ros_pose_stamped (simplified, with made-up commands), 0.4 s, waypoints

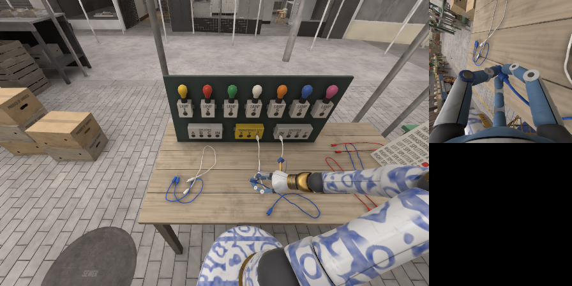R 417 -33 122, 36 75 -56, -25 -50 -83, 11, tips 0 -12 145, 13 4 147, -15 4 147. Base. Head 0 46. Camera 20 152 775, 70 0 -72, 0 -100 0
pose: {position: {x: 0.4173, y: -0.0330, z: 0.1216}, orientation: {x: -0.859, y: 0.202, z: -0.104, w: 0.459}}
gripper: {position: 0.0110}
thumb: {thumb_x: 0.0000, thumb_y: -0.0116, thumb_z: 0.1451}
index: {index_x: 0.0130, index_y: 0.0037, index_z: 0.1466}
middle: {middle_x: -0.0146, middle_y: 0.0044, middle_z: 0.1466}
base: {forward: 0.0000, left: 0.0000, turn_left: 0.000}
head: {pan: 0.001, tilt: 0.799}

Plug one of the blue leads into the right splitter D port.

pose: {position: {x: 0.4177, y: -0.0336, z: 0.1255}, orientation: {x: -0.857, y: 0.201, z: -0.104, w: 0.463}}
gripper: {position: 0.0000}
thumb: {thumb_x: 0.0000, thumb_y: -0.0099, thumb_z: 0.1451}
index: {index_x: 0.0050, index_y: 0.0017, index_z: 0.1426}
middle: {middle_x: -0.0066, middle_y: 0.0025, middle_z: 0.1426}
base: {forward: 0.0002, left: -0.0001, turn_left: 0.000}
